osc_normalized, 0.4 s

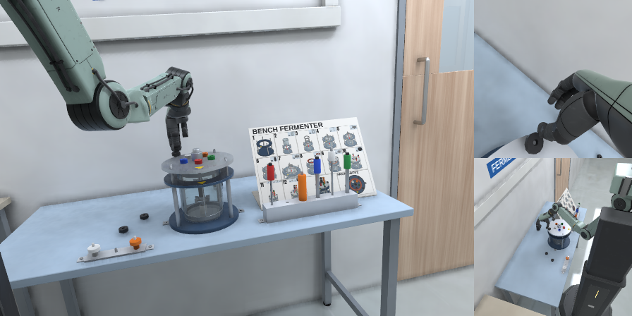R 306 568 224, 0 0 -100, -10 99 0, 45, tips 26 27 149, 30 91 150, 8 91 150, -13 49 79. Base. Camera 321 -535 439, 17 95 -24, 98 -20 -8

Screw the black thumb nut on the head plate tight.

[-0.053, -0.237, -0.006, 0.000, 0.000, 0.000, 0.14, -0.036, -0.022, -0.002, 0.000, 0.000, 0.000, 0.000, 0.000, 0.000, 0.000, 0.000, 0.000, 0.002, 0.000, -0.001]
